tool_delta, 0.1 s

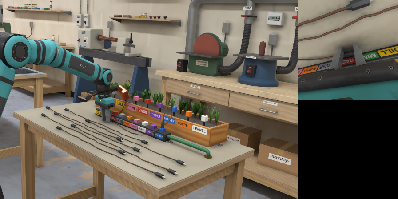R -191 491 1673, 10 99 9, -64 0 77, 27. Camera 505, 1 22 98, 100 -6 0

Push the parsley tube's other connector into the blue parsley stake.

R500500500499500500473
